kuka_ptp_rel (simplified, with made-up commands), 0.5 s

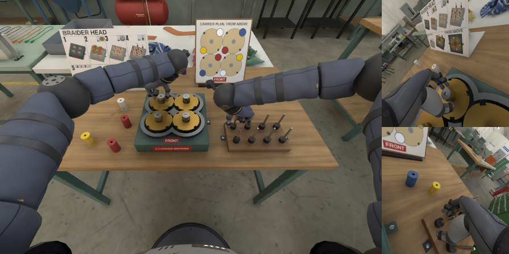R joints 100 26 -120 101 66 -88 136, 547 -182 70, 0 0 -100, 53 -85 0, 44, tips 15 17 124, 24 76 126, 7 77 125, -10 41 66, -22 40 59. L joints 85 13 -91 66 54 -102 117, 655 131 112, 1 -2 -100, -41 -91 1, 40, tips 15 -19 124, 24 -74 125, 6 -75 125, -10 -40 66, -21 -39 59. Torso joints 684. Base. Head 0 52. Camera 126 0 569, 62 0 -78, 0 -100 0

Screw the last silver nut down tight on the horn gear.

R: GRIP(44.5)
L: PTP_REL {A1 -1.18, A2 -16.31, A3 5.92, A4 -35.03, A5 2.07, A6 -9.57, A7 15.04}
